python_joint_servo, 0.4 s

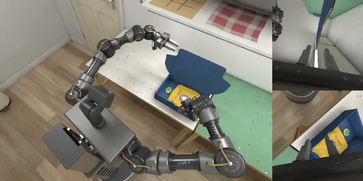R joints 132 50 -109 117 -71 33 1, 464 -268 171, 7 29 -95, 30 91 30, 40. L joints 101 20 -82 56 -22 47 -93, 712 3 350, 12 -99 -10, 99 12 0, 37. Torso joints 534. Base. Camera -6 -312 1060, 37 35 -86, 67 -74 -1
right.servo_j([2.312, 0.865, -1.902, 2.040, -1.245, 0.569, 0.018])
right.gripper.move(0.040)
left.servo_j([1.771, 0.351, -1.431, 0.970, -0.390, 0.827, -1.628])
left.gripper.move(0.037)
torso.move(0.534)
base.move(0.000, 0.000, 0.000)

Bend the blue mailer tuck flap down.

left.servo_j([1.765, 0.268, -1.437, 0.920, -0.370, 0.792, -1.627])
